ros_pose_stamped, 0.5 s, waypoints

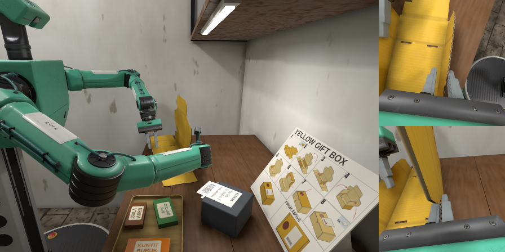R 663 -103 877, 0 94 -34, 100 2 3, 2. L 515 -30 886, 8 -48 -87, -100 -1 -9, 22. Base. Camera 454 -935 1277, 24 92 -31, 97 -25 0
right_pose: {position: {x: 0.6627, y: -0.1031, z: 0.8772}, orientation: {x: -0.568, y: -0.590, z: -0.411, w: 0.399}}
right_gripper: {position: 0.0024}
left_pose: {position: {x: 0.5155, y: -0.0299, z: 0.8865}, orientation: {x: 0.680, y: -0.689, z: 0.206, w: 0.144}}
left_gripper: {position: 0.0216}
base: {forward: 0.0000, left: 0.0000, turn_left: 0.000}

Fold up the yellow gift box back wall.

right_pose: {position: {x: 0.6619, y: -0.1026, z: 0.8741}, orientation: {x: -0.570, y: -0.591, z: -0.409, w: 0.399}}
right_gripper: {position: 0.0000}
left_pose: {position: {x: 0.5656, y: -0.0302, z: 0.8930}, orientation: {x: 0.663, y: -0.699, z: 0.247, w: 0.106}}
left_gripper: {position: 0.0644}
base: {forward: -0.0001, left: 0.0000, turn_left: 0.000}
